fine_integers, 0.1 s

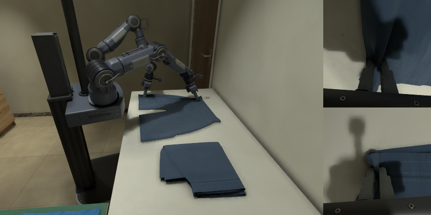R 714 -27 799, 42 -10 -90, -24 -97 0, 7. L 367 166 799, -25 7 -96, -24 -97 0, 11. Base. Camera 46 -1090 1364, 30 83 -46, 94 -35 -1
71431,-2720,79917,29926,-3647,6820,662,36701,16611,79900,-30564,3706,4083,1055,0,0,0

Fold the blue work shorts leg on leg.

71403,-3010,80620,29906,-3649,6818,747,36759,16104,81055,-30564,3728,4104,583,5,3,1
